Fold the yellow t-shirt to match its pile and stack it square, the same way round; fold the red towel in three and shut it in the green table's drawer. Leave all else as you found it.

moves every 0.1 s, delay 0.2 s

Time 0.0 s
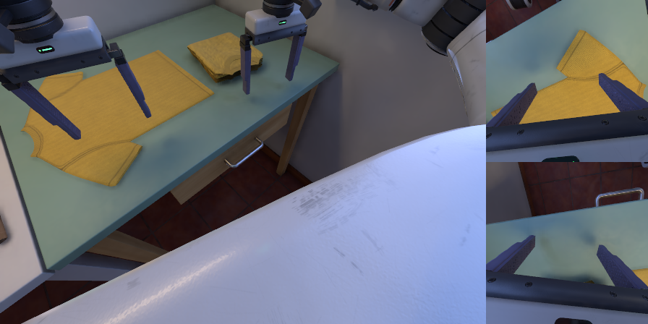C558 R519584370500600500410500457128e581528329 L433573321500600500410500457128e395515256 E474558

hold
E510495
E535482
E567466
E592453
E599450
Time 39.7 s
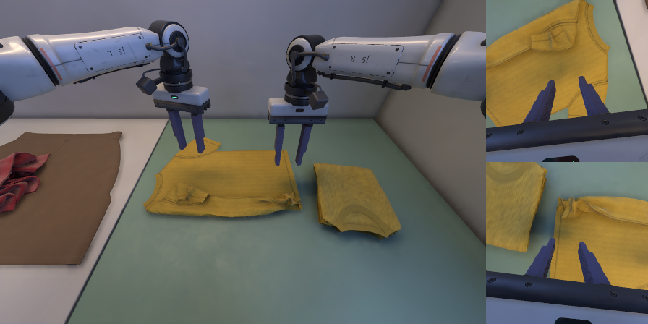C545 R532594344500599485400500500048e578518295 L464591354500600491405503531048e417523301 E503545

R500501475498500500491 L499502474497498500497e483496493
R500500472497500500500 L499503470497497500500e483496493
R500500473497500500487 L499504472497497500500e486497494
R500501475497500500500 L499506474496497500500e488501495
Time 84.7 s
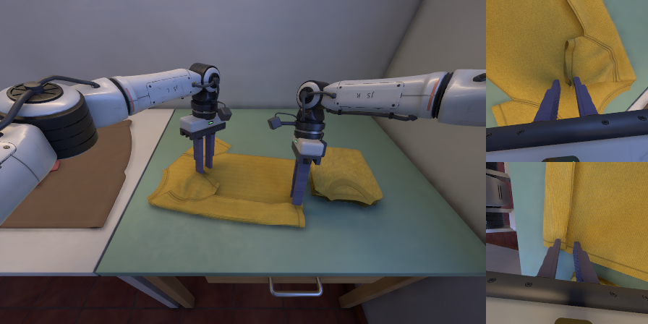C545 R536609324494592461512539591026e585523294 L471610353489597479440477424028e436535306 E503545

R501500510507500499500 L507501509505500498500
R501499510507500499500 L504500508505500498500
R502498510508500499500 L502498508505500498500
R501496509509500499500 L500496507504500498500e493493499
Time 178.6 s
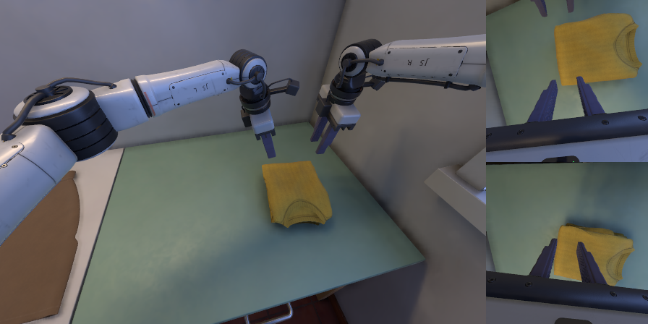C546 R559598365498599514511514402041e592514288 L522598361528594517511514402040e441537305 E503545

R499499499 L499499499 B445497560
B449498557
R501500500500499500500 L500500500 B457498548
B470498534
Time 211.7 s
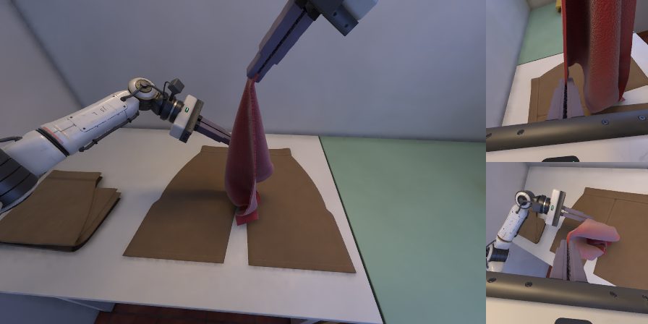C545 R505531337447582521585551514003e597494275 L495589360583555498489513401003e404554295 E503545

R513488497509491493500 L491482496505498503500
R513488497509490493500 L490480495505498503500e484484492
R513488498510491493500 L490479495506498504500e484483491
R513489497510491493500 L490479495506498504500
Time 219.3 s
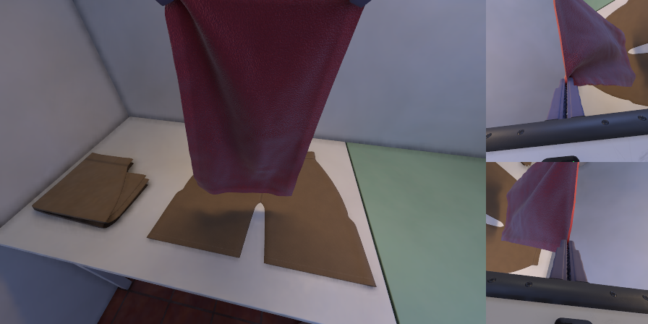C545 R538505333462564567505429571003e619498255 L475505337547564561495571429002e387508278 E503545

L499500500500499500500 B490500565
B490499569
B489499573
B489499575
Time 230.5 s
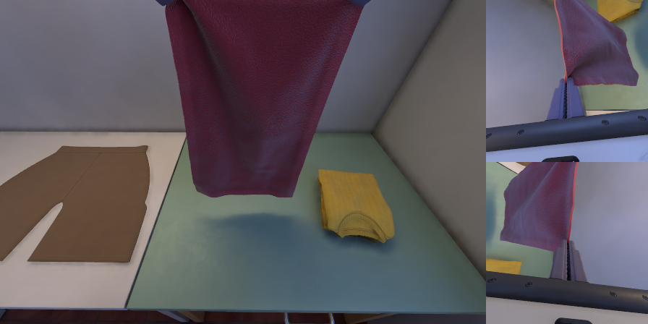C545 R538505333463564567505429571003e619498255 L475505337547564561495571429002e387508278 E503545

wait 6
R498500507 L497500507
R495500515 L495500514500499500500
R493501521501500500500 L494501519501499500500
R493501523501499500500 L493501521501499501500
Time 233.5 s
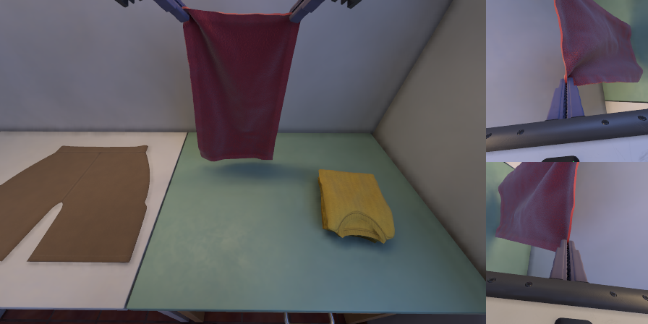C545 R530517386463562569501426567003e596503282 L468517387538562568499574433002e400515292 E503545

hold
hold
R500505495499501499500 L500505496500499501500
R500511491 L500510491499499501500
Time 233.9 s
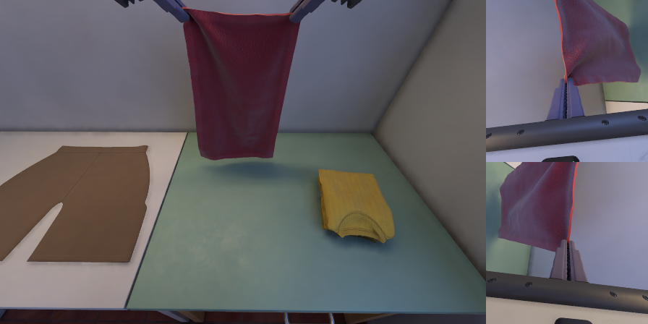C545 R530517386463562569501426567003e596503282 L468517387538562568499574433002e400515292 E503545

R500513489499501499500 L499513489498499501500
R500513488498501499500 L499513488498499501500e491501494
R501512487497501499500 L500513487498499501500
R500511485497501499500 L500511485498499501500
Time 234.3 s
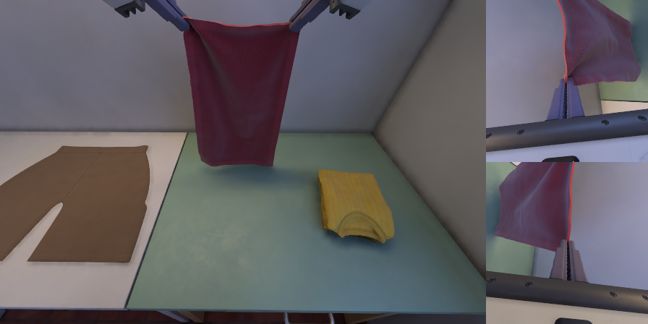C545 R530522382465564569501427568003e598504281 L467522383536564568500573431002e398516291 E503545

R500510484497501499500e507496493 L500510484498499501500
R500509482497500499500 L500509482497500501500
R500507480497500499500 L500507480497500501500
R500506478497501499500 L500506478497500501500
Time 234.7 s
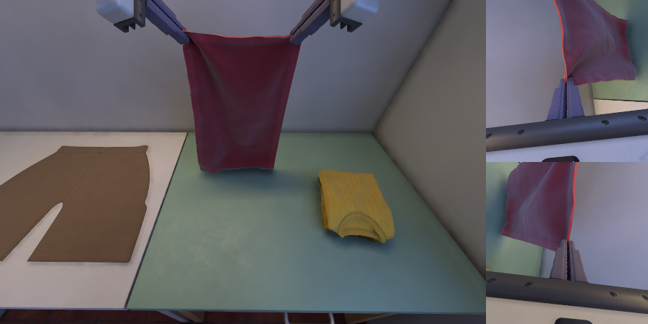C545 R530527374467567566500430571003e602503278 L467527375534567566500570429002e393517287 E503545

R500506476497501500500 L500505476497499501500
R500506474497500500500 L500505474497499501500
R500505473497500499500 L500505473497500501500
R500505472496501499500 L500505472497500500500
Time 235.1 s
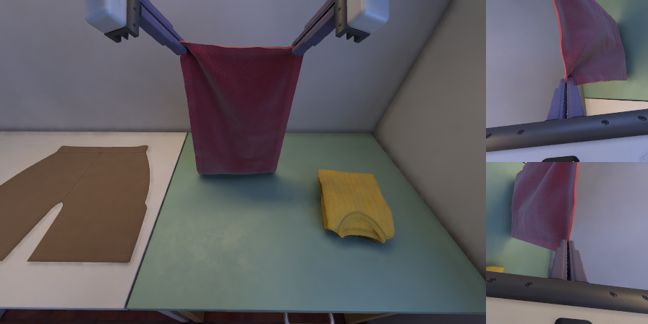C545 R530530364468570564500433574003e607502274 L467530364532570564500568426002e390517284 E503545

R499505471496501500500 L499506471496500500500
R499506471497500499500 L500507472496500501500
R500508473496500499500e508496489 L500508473496500501500
R500509474495501499500 L501509473496499501500
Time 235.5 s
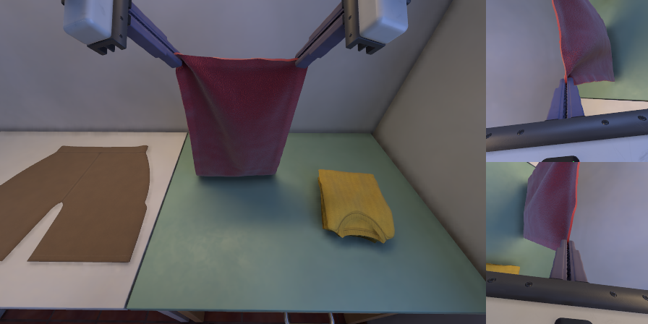C545 R530532351469573561500436577003e611502269 L467532352532573561500564423002e386518281 E503545

R500511474495501499500 L500511474495499502500
R500514475494501498500 L500513475494500502500
R501516476493501498500 L500516476493499502500
R500518477493501498500 L499520477493499502500e498499497
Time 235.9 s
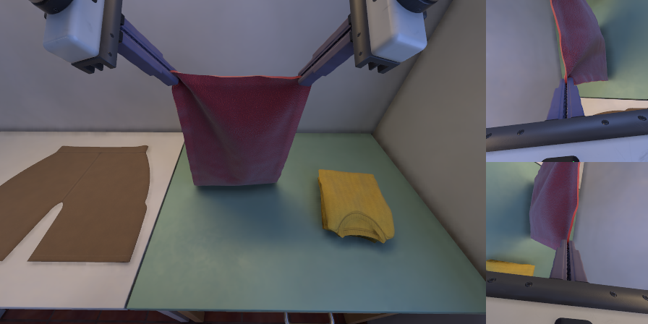C545 R530537341471577557500441581003e613501267 L467537342530576557499560420002e384518279 E503545

R500521477493501498500 L500521478493499502500e496500496
R499522477493501498500 L500522477493499502500
R500524477493501498500 L500524477493499502500
R500525478493501498500 L500525478493499502500
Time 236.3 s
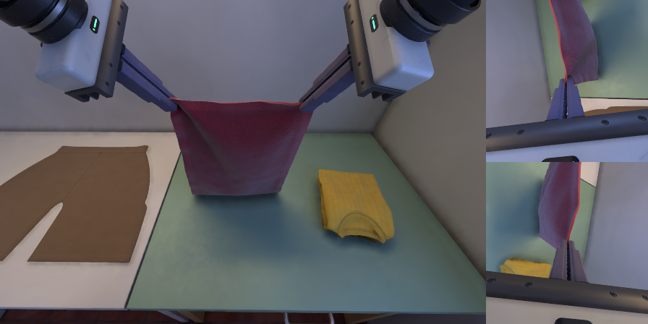C545 R530546329475584548500450587003e614501265 L467546330526583549499551414002e382518277 E503545

R500524478493501499500 L500525479493499502500
R500524478493501499500e501501500 L500524479493499502500
R500524479493501498500 L500523478493499502500
R500523479493501498500 L500523478493499501500
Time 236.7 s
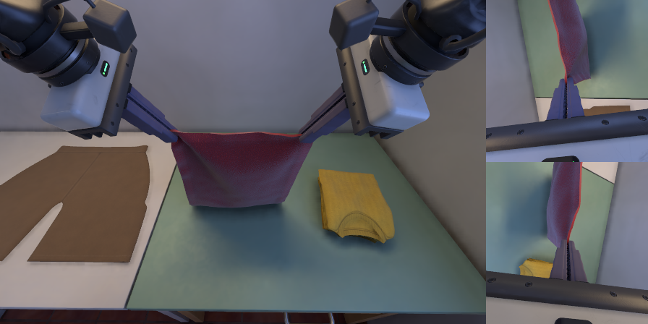C545 R530556320477588541501458591003e615503266 L467556321523588542499543410002e382520277 E503545

R500522479493501498500 L499523479493499501500
R500521478493500498500 L500521479493500502500
R500521478493500498500 L500520479493500502500
R500520480493500498500 L500520480493500502500
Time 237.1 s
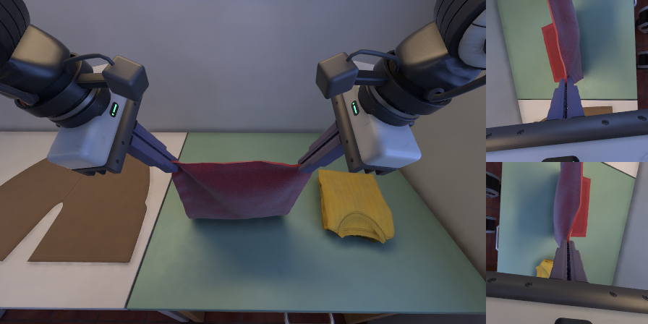C545 R530566311480593532501467594003e615504267 L467567312520592533500534406002e381522277 E503545

R500519480493500498500 L500520480493500502500
R500519481494500498500e497500503 L500519481493500502500
R500519481494501498500 L500518481494499502500e503502503
R499517482494501499500 L500518482494499502500e501500502
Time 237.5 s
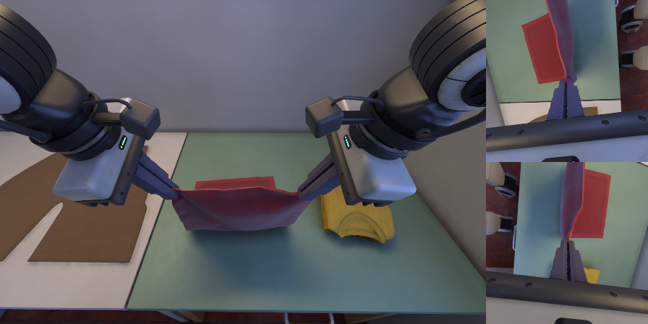C545 R530575302483596523500477597003e614505269 L467575303517596524499524403002e382524278 E503545

R500517482494500499500 L500517483494500502500e501503503
R500517483494500498500 L500517483494500501500
R500516484494500498500 L500516484494500501500
R500515485494500499500 L500515485495500501500
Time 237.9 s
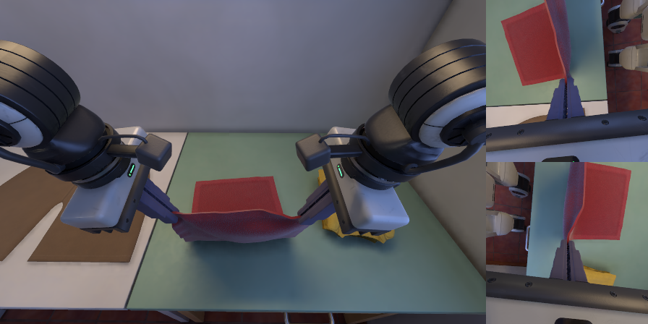C545 R529584293486598514500486599003e612506271 L467584294514598514499514401002e382526280 E503545

R500515485495500499500 L500514485495500502500
R500514486496500499500 L500514486495500502500
R500513487496501499500 L500513487495499501500
R500512488496501499500 L500512488496499501500
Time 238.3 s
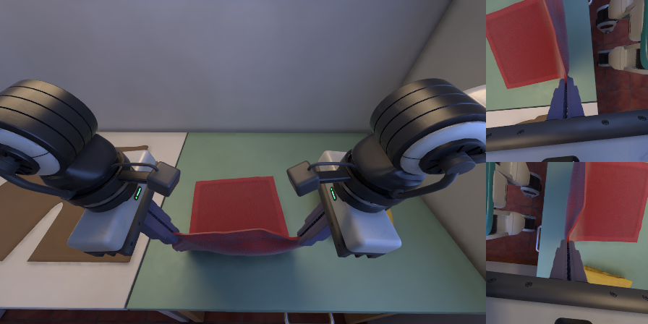C545 R529591286488599506500494600003e611509274 L467591287512599507499507400002e384529282 E503545

R500512489496500499500 L500512489496500501500
R500510490496500499500 L500510490496500501500
R500505494 L500506494
hold
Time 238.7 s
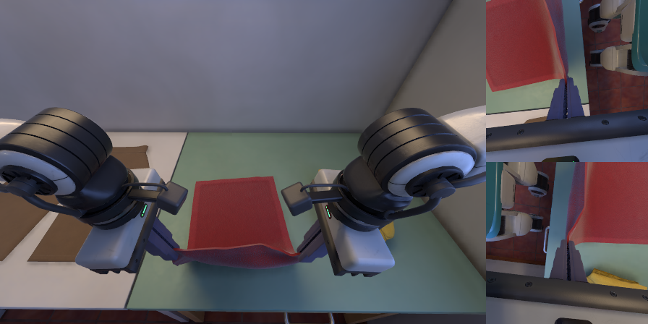C545 R529596281490599501501500600003e609511276 L467596282510599501500501400002e385531283 E503545

hold
hold
hold
hold
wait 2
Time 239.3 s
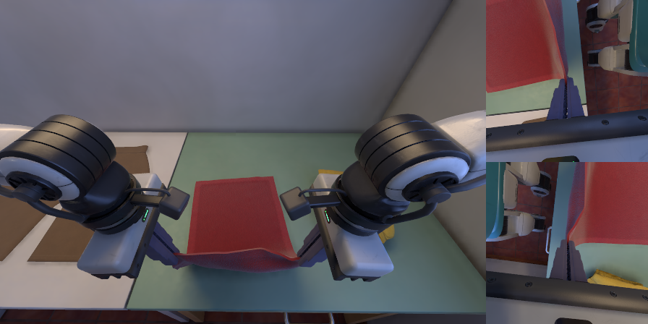C545 R529596281490599500501500600003e609511276 L467597282510599500500500400002e385532283 E503545

R500502505499499499500 L500503504499499500500
R501505510498498499500 L501506508497498500500
R501506513497497500500 L501508509496497500500
R501506514498497500500 L501508510496497500500
R501507514498498499500 L501509511497497500500
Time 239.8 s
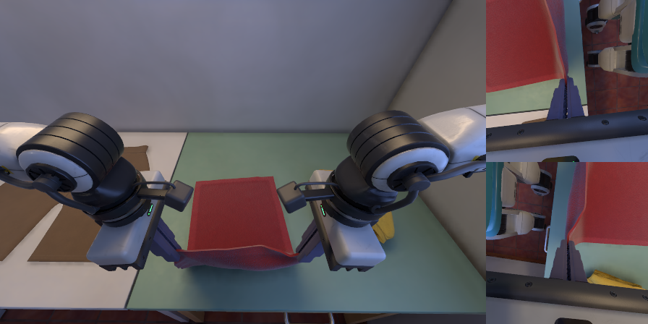C545 R530598285490599497498503600003e609513278 L467599285510599497503497400002e385533283 E503545

R501508516497497499500e494503506 L500510512496497501500
R501509517497497499500 L500511513496497501500
R500510517497497499500 L500511514496498500500
R500511517496498499500 L499511515495499500500
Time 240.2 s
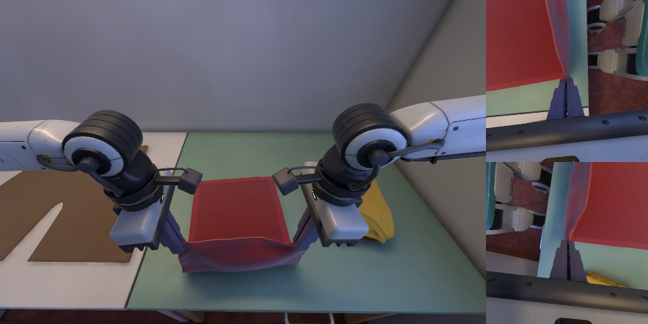C545 R530601292492599492494507600003e606515280 L467603290509599492507491401002e387536285 E503545

R500512518496499499500 L498512516495500500500
R499514519495499499500 L498513517495500500500e504503504
R499515518495500499500 L498513517495500501500
R499515518495500499500 L498513517496501501500
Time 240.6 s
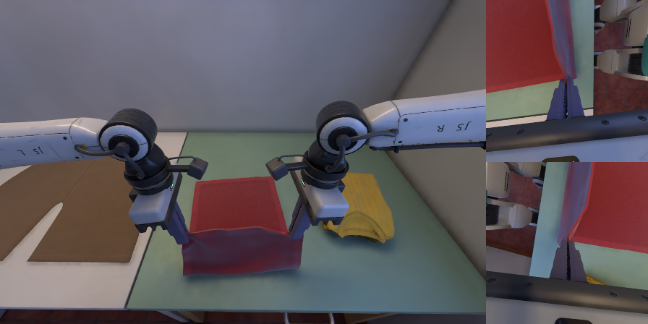C545 R530606299493599486492513599003e604518284 L467608296509598485508484402002e388538286 E503545

R499515518495500499500 L498515516496501500500
R499516518495500498500 L498516515495500500500
R499517517495500498500 L498516515495500501500
R499517516495500499500 L499515515496500501500
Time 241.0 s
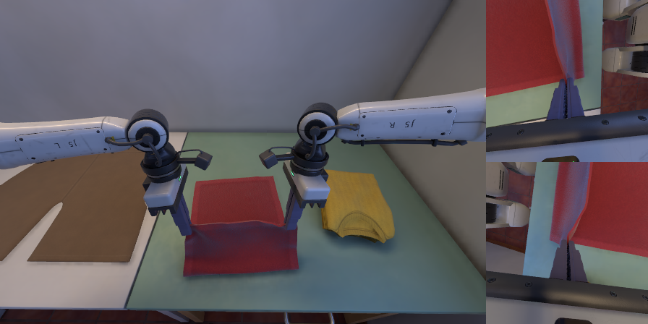C545 R530612307495597478492522597003e598524289 L466614304508597477507477403002e391540289 E503545

R499517516496500499500 L499515514496500500500
R499517515496499499500 L499516513496500500500
R499517514496499499500 L499517512496500500500
R500517513496500499500 L499516512496500500500
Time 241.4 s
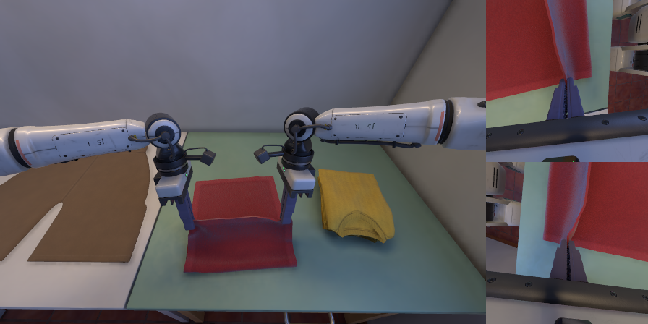C545 R529620314497595470493529595003e590531293 L465621310508595470507470405002e396544292 E503545

R499517512496500498500 L499515511497500501500
R499516511497500498500 L499514510497500501500
R499515510497500499500 L499513509497500500500
R500514509497500500500 L500512508497500500500
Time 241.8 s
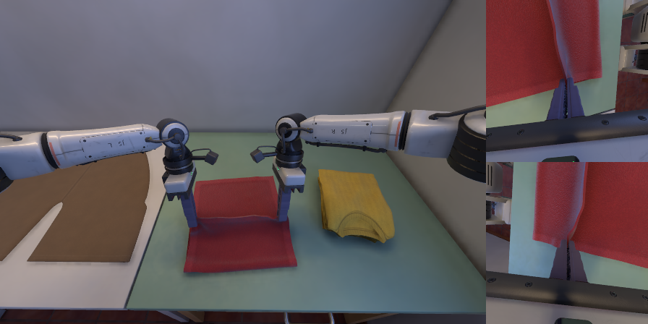C545 R529629320500593463493536593003e580539297 L465629316507593464507463407002e403549295 E503545

R499512509497500500500 L500511508497500500500
R499511508497500499500 L499511507497500500500
R499510507498500499500 L499509506
R500506504499500500500 L500505503499500500500
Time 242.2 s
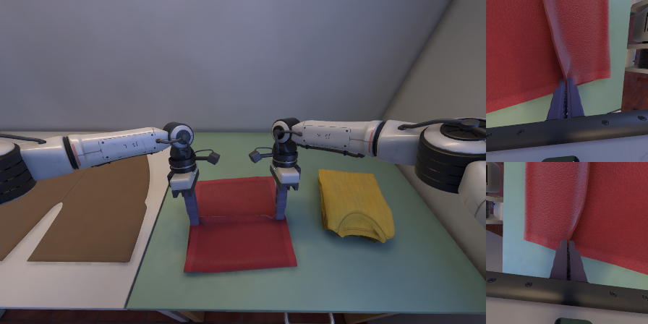C545 R528634324500591459493541591003e573545298 L465634319507591459507459409002e407552297 E503545

hold
L500500500
hold
hold
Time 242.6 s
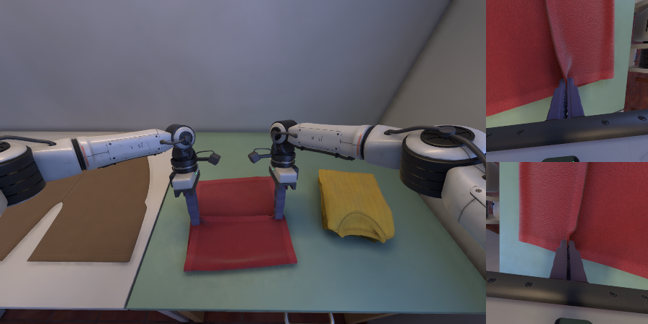C545 R528636325500591458493542590003e571547298 L465636320507591458507458410002e409553297 E503545

hold
R500500500500500500524 L500499500500500500524
R500499500
R500499500499499500500 L501499501
R500499500499499500511 L501499501500500500525
R500499500
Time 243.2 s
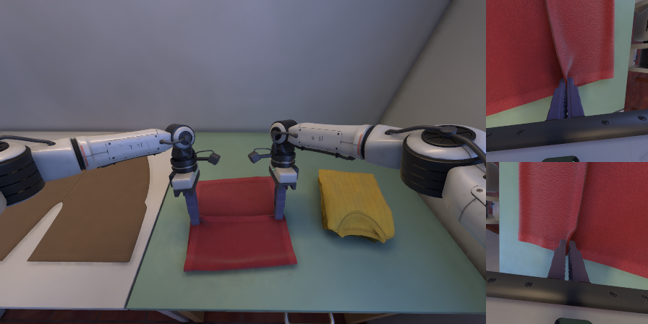C545 R528636325500591458493542591017e571547298 L464635320507591459507458409002e408553297 E503545

R500498501 L500499501
R500498502501500500500 L500499502
R500499503502500500500 L500499503501501500500
R500499508503500500500 L499499508503501500500
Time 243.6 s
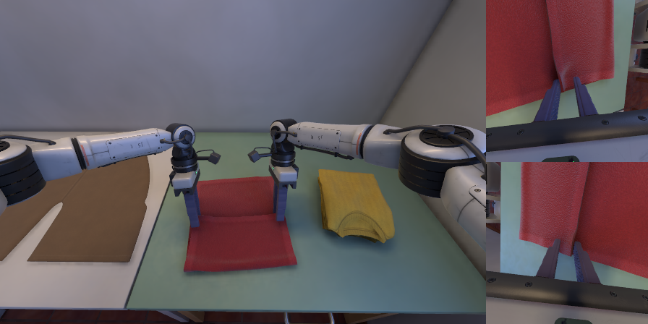C545 R528635325500590457492543590028e570547298 L465635320507591459507458409027e409553298 E503545

R499499513503500500503 L499498513504500500504
R498499517503500501500 L499498517504499500500
R498499518504500501505 L498499519504500500505
R499498519505500500500 L498498519504500501500
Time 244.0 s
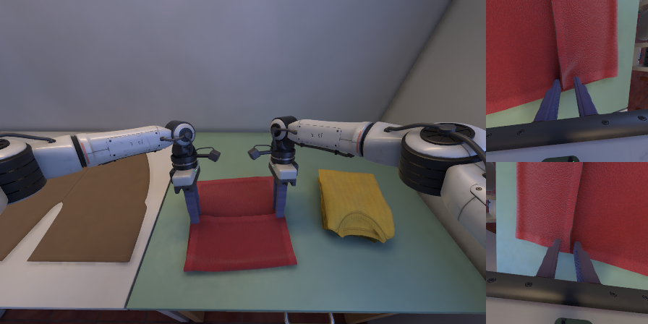C545 R528634329500592461492539592028e569546298 L464634324507592462507461408027e409552298 E503545

R498496519506500500500 L499497518505500501507
R497494518507500500500 L499495518507500501500
R498492518508500500504 L499492518508500501500
R498491519508500500500 L499490518508500501500
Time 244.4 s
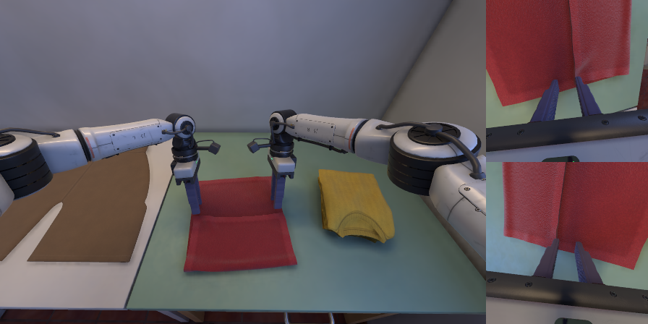C545 R527633338499595469492531595033e566545299 L464633333506595469507469405034e412550299 E503545

R498490519508500500500 L499490519508500501504
R497491519508500500500 L499491519508500501500
R498493518508500500503e499489501 L499493518508500501500
R498495517507500500500 L499496517507500501500
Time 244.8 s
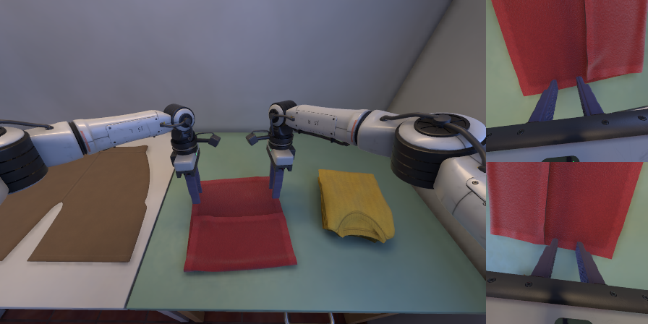C545 R526629345499598479492521597037e566542299 L463629340504598480508479402038e411548300 E503545

R499498516506500500500 L499498516506500501500
R499501516505500500500 L500500515505500501500
R498502515505499500500 L500502515504500501500
R498504513504500500500 L499504514504500501500
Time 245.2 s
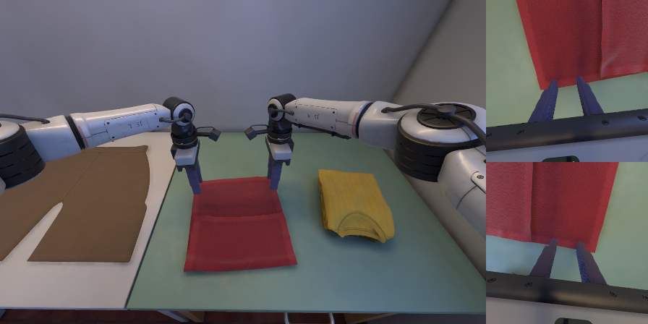C545 R526627353500599489492511599040e565539299 L463627348503599490508490401038e412546300 E503545

R499506513504500500500 L499505513504501501500
R499508513504500500500 L499507513504500501500
R499508512504500499500 L500508512504500501500
R499504507 L500505507
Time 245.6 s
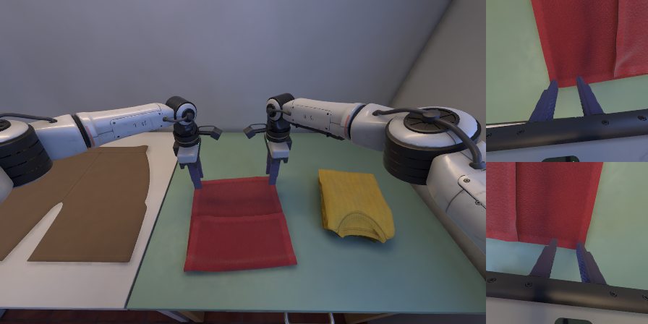C545 R525629359499600496492504600040e561541299 L463629354501600496507496400038e414546301 E503545

R499501502501500500500 L500501502
hold
L500500500
R500501500500500500503 L500501500500500500504
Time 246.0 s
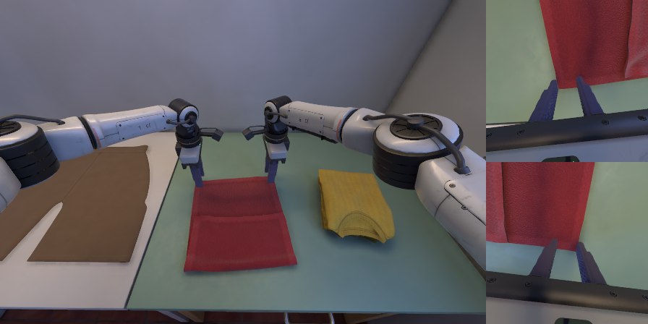C545 R525631362500600499492501600040e559543299 L463631358500600500507500400038e416547301 E503545

R500505500 L500505500
R500509500 L500509500
R501510500 L500511500
R501510501 L500511500501499500500
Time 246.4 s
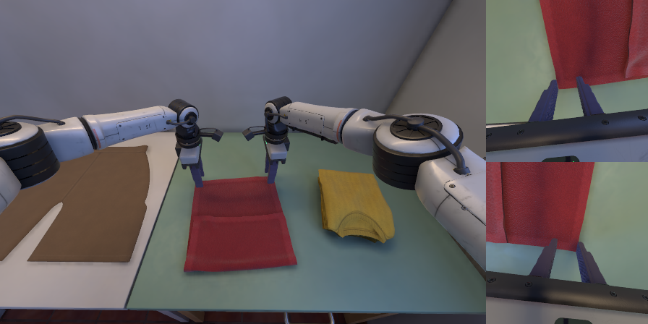C545 R525632363500600499492501600040e559544299 L463632358500600500507500400038e416548301 E503545

R500511501501500500500 L500510500
R500510500 L499510500500500501500
R501506500
L500502500500500500500
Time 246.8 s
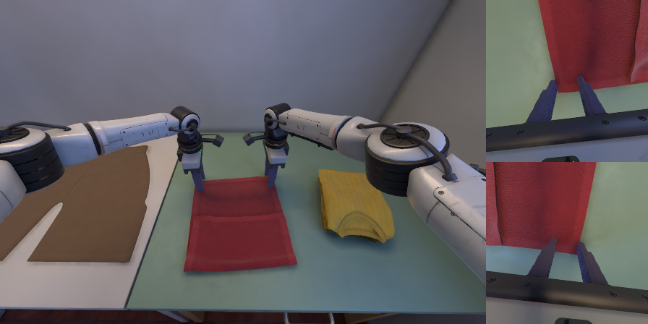C545 R525637363500600500492500600043e557547299 L462637358500600500508500400042e417550301 E503545

hold
hold
hold
L500501500
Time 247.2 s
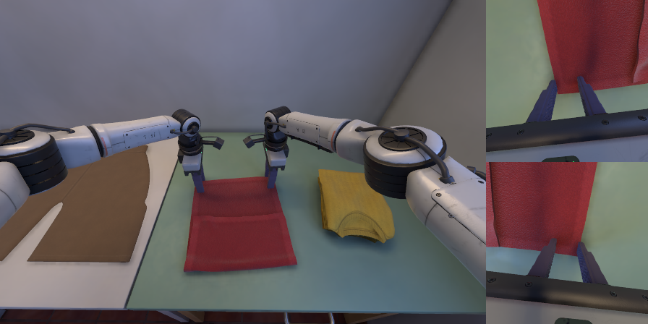C545 R525638363500600500492500600043e557548299 L462638358500600500508500400042e417551301 E503545

R500501500 L500502500
R500502500 L500503500
L500503500
L500503500
R500502500
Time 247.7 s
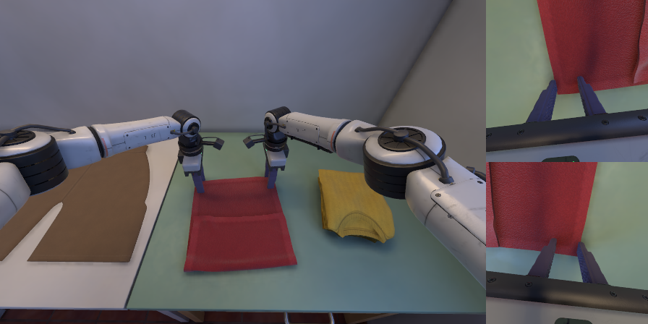C545 R525638363500600500492500600043e557548299 L462639358500600500508500400042e417551301 E503545

L500503500
R500502500
hold
R500503500500500500495 L500504500500500500496
R500502499 L500504499
L500503499500500500490
R500503499499500500490 L500503498500500500490
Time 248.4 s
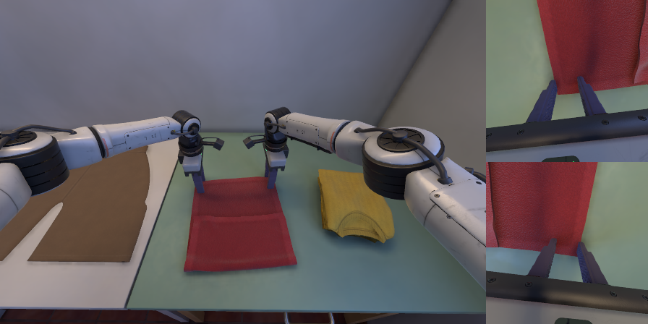C545 R525639363500600501492500600043e557548299 L462639358500600500508500400042e417551302 E503545

R500503498 L500503498
L500504498
R500502498500500500496 L500504498500500500497
R500502497 L500504497
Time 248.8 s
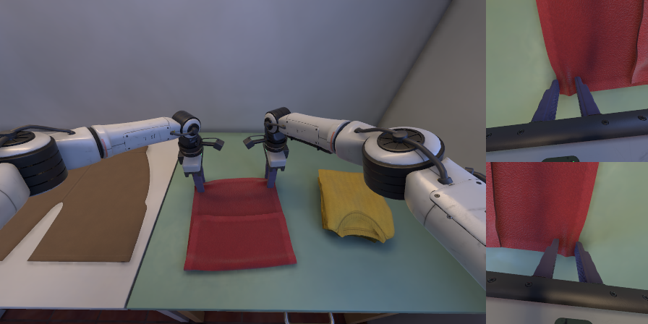C545 R525639362500600500492500600033e557548299 L463639358500600501508501400032e417551301 E503545

R500503498500500500497 L500504498500500500497
R500503498 L500504497
R500503498500500500497 L500504498499500500497
L500504497
